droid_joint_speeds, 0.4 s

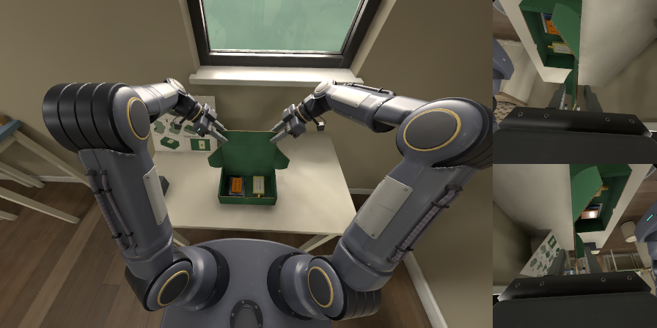R joints -7 32 -2 82 23 67 84, 517 -70 289, -3 64 -77, -100 -4 0, 36. L joints -29 33 -43 87 44 75 68, 508 118 287, 2 -64 -77, 100 4 0, 36. Torso joints 525. Base. Head 3 54. Camera 46 4 749, 58 4 -81, 6 -100 0

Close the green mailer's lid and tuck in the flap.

[0.00, 0.00, 0.00, 0.00, 0.00, 0.00, 0.00, 1.00, 0.00, 0.00, 0.00, 0.00, 0.00, 0.00, 0.01, 1.00, 0.000, 0.000, 0.000, 0.000, 0.00, 0.00]
